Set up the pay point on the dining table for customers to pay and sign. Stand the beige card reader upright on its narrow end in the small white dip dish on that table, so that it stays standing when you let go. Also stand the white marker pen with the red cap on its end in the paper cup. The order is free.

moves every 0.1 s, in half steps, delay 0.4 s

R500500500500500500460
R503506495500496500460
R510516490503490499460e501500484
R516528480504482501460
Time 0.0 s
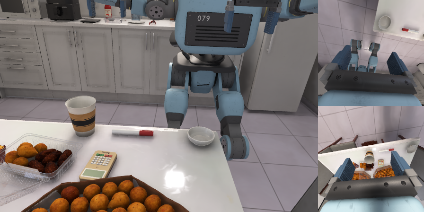C528 R458515449500600500600500495094e395489525 L559518397500600500400500505094e653486426

R524540468506474502477
R530544463507468500500
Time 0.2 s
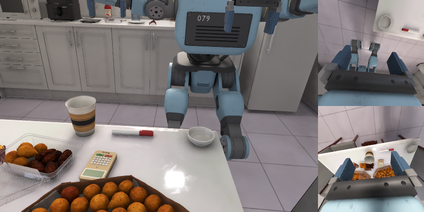C528 R458515449500600500600500495094e395489525 L559518397500600500400500505094e653486426

R533548462507466500500
R533550462506466502500
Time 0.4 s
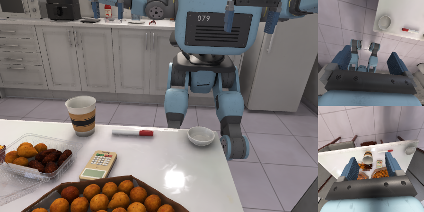C528 R459518447500600501600500500058e396489523 L559518397500600500400500505094e653486426

R534550460506466502500
R534548458506466502500
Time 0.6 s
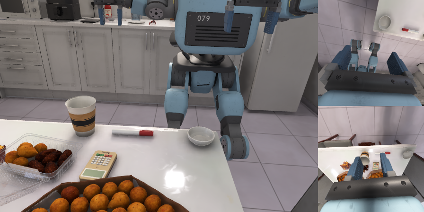C528 R462523443499600504599500511046e397486519 L558518397500600500400500505094e653486426

R533548459506464502500e527498429
R534548460507464505500e527504429
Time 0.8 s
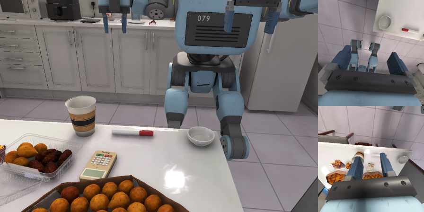C528 R466528439498600507597500524046e399483512 L559518397500600500400500505094e653486426

R533548459507466505500e534496429
R533548459505466503500
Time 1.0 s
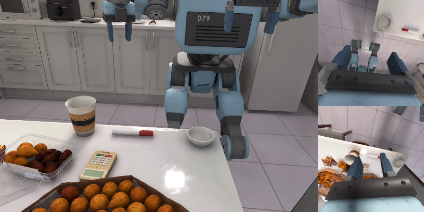C528 R469532436497600509594500534046e402480505 L559518397500600500400500505094e653486426

R533548459505466503500
R531548458504466505500
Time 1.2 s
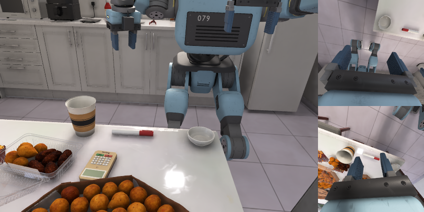C528 R473539430494599511587500550046e405480497 L559518397500600500400500505094e653486426

R531548458504466505500
R533550459504466505500
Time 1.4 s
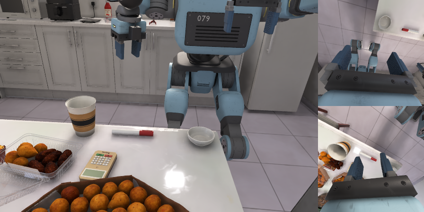C528 R476543427491599513581500558046e409479488 L558518397500600500400500505094e653486426

R531550461503466507500e545508441
R530552460503466507500e549508442
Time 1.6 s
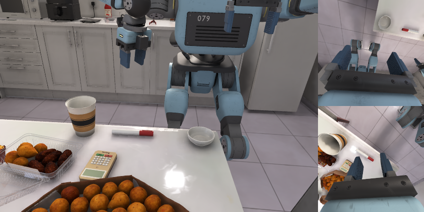C528 R481550421487598513570500571046e413479481 L559518397500600500400500505094e653486426

R527552460503466507500
R524554461503464507500
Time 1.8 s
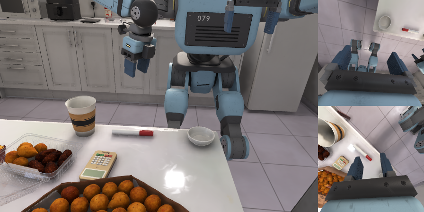C528 R484556416483598513560500580046e418480474 L559518397500600500400500505094e653486426

R524556461503464507500
R522556464502466508500
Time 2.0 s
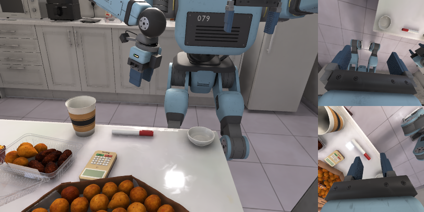C528 R488561412479597512549500587046e423482467 L559518397500600500400500505094e653486426

R520556467500468507500e543520462
R514548476499474504500
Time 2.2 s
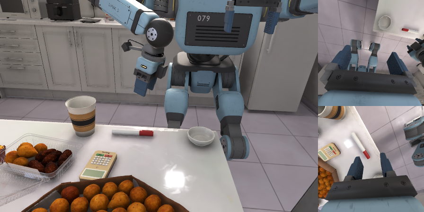C528 R491567407475596510537500593046e428483461 L559518397500600500400500505094e653486426

R507534483499482504500
R501520491499490502500
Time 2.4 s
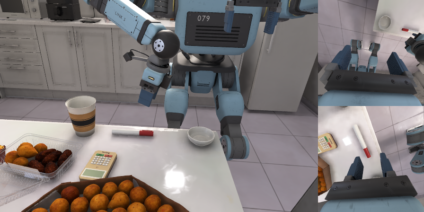C528 R493572404472596508527500596046e433486455 L559518397500600500400500505094e653486426

R501510496500494500500
hold
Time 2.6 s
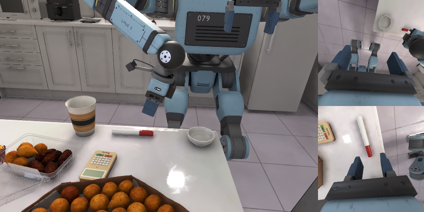C528 R496580400468594504512500599046e438489451 L559518397500600500400500505094e653486426

hold
R500502500
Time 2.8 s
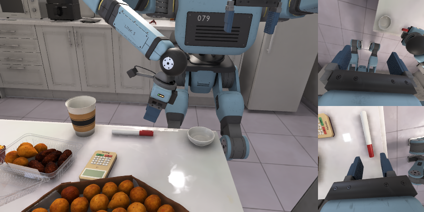C528 R496583398466594502506500600046e441490449 L559518397500600500400500505094e653486425

R497518501
R496538499
